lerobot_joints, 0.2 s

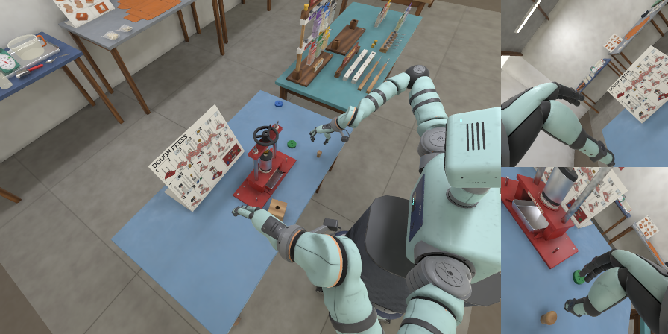R joints 84 94 -80 131 72 -65 90, 484 -287 151, 0 0 -100, 100 1 0, 42, tips 13 12 105, 17 67 106, 4 66 105. L joints 102 95 -47 103 112 -79 51, 546 312 499, 40 -9 -91, -89 19 -41, 81, tips 13 10 103, 18 -89 104, 3 -89 105. Torso joints 175. Base. Camera 459 478 1019, 26 -49 -83, -92 -40 -5
{"right_j1.pos": 84.1, "right_j2.pos": 94.1, "right_j3.pos": -80.5, "right_j4.pos": 130.9, "right_j5.pos": 71.9, "right_j6.pos": -65.0, "right_j7.pos": 89.8, "right_grip.pos": 52, "right_thumb_x.pos": 12.6, "right_thumb_y.pos": 12.2, "right_thumb_z.pos": 104.7, "right_index_x.pos": 17.3, "right_index_y.pos": 67.0, "right_index_z.pos": 105.8, "right_middle_x.pos": 3.7, "right_middle_y.pos": 66.2, "right_middle_z.pos": 105.5, "left_j1.pos": 101.6, "left_j2.pos": 95.4, "left_j3.pos": -46.8, "left_j4.pos": 102.8, "left_j5.pos": 111.8, "left_j6.pos": -79.0, "left_j7.pos": 50.5, "left_grip.pos": 100, "left_thumb_x.pos": 12.9, "left_thumb_y.pos": 10.4, "left_thumb_z.pos": 103.2, "left_index_x.pos": 18.1, "left_index_y.pos": -89.3, "left_index_z.pos": 104.1, "left_middle_x.pos": 3.4, "left_middle_y.pos": -89.2, "left_middle_z.pos": 105.2, "t1.pos": 175.3, "forward.pos": 0.0, "left.pos": 0.0, "turn_left.pos": 0.0}

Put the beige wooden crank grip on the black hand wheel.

{"right_j1.pos": 76.6, "right_j2.pos": 96.0, "right_j3.pos": -82.1, "right_j4.pos": 130.9, "right_j5.pos": 61.2, "right_j6.pos": -56.9, "right_j7.pos": 88.6, "right_grip.pos": 52, "right_thumb_x.pos": 12.8, "right_thumb_y.pos": 12.0, "right_thumb_z.pos": 104.7, "right_index_x.pos": 17.2, "right_index_y.pos": 67.2, "right_index_z.pos": 105.8, "right_middle_x.pos": 3.7, "right_middle_y.pos": 66.3, "right_middle_z.pos": 105.5, "left_j1.pos": 101.6, "left_j2.pos": 95.4, "left_j3.pos": -46.8, "left_j4.pos": 102.7, "left_j5.pos": 111.8, "left_j6.pos": -79.0, "left_j7.pos": 50.5, "left_grip.pos": 100, "left_thumb_x.pos": 13.1, "left_thumb_y.pos": 10.2, "left_thumb_z.pos": 103.4, "left_index_x.pos": 18.0, "left_index_y.pos": -89.4, "left_index_z.pos": 104.6, "left_middle_x.pos": 3.5, "left_middle_y.pos": -89.4, "left_middle_z.pos": 105.2, "t1.pos": 175.4, "forward.pos": 0.1, "left.pos": -0.2, "turn_left.pos": 0.0}
